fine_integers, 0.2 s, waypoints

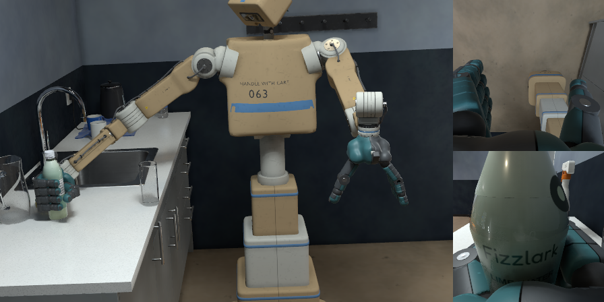R 460 -765 96, 100 4 -1, 4 -100 -1, 12, tips 0 -66 180, 43 -28 143, 14 -28 143, -14 -28 143, -43 -28 143. L 653 242 141, 0 0 -100, 0 -100 0, 156, tips 0 97 180, 43 -93 183, 14 -93 183, -14 -93 183, -43 -93 183. Camera 2326 -108 772, -96 -3 -28, -2 100 -5
46028,-76496,9615,-22093,-382,-21810,1228,0,-6605,17956,4273,-2797,14330,1424,-2797,14330,-1425,-2797,14331,-4273,-2797,14331,65284,24184,14143,-31398,-3,31,15640,0,9662,18023,4273,-9339,18342,1424,-9339,18342,-1424,-9339,18343,-4273,-9339,18343

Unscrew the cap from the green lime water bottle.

46108,-76599,9632,-22027,-545,-21840,0,0,-6498,17971,4273,-3410,13331,1424,-3410,13331,-1424,-3410,13332,-4273,-3410,13332,65295,24172,14147,-31407,-7,16,15640,0,9662,18023,4273,-9339,18342,1425,-9339,18342,-1424,-9339,18343,-4273,-9339,18343
